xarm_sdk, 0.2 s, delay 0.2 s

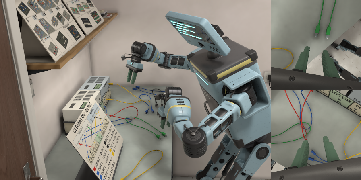R 484 -339 226, 31 14 -94, 45 -89 2, 33. L 361 50 110, 12 -30 -95, -93 -36 0, 29. Base. Camera 698 1478 900, -12 -92 -37, -99 15 -5
right.set_servo_cartesian([484.2, -339.1, 225.9, 178.8, -19.9, 27.2])
right.set_gripper_position(254)
left.set_servo_cartesian([361.4, 49.6, 109.9, -179.8, -18.9, -68.7])
left.set_gripper_position(223)
base.move(0.0, 0.0, 0.0)

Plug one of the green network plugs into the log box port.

right.set_servo_cartesian([451.9, -367.8, 233.6, 180.1, -19.3, 33.4])
left.set_servo_cartesian([342.6, 1.9, 71.6, -179.7, -19.5, -70.7])
